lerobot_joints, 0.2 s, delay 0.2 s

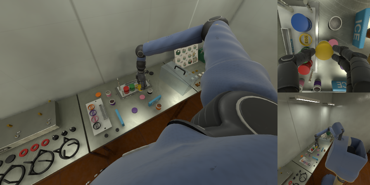R joints 91 55 -115 105 -67 -5 -40, 685 -398 140, -1 0 -100, -100 2 1, 50, tips 0 -37 176, 15 35 178, -15 36 178. Torso joints 927. Base. Head -30 52. Camera 121 -47 885, 53 -31 -79, -50 -86 0
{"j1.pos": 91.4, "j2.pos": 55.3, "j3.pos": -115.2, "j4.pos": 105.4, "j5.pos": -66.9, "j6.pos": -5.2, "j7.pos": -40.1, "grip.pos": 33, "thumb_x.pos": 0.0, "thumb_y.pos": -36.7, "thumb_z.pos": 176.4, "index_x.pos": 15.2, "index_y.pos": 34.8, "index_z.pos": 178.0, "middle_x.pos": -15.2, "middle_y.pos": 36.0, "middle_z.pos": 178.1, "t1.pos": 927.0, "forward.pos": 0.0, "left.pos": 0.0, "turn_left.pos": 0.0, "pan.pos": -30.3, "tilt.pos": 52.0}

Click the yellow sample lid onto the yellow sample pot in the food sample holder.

{"j1.pos": 89.8, "j2.pos": 50.0, "j3.pos": -114.6, "j4.pos": 92.7, "j5.pos": -65.4, "j6.pos": -1.6, "j7.pos": -46.4, "grip.pos": 22, "thumb_x.pos": 0.0, "thumb_y.pos": -22.4, "thumb_z.pos": 173.2, "index_x.pos": 15.2, "index_y.pos": 23.7, "index_z.pos": 175.8, "middle_x.pos": -15.2, "middle_y.pos": 24.0, "middle_z.pos": 175.8, "t1.pos": 929.1, "forward.pos": 0.0, "left.pos": 0.0, "turn_left.pos": 0.0, "pan.pos": -30.2, "tilt.pos": 52.0}
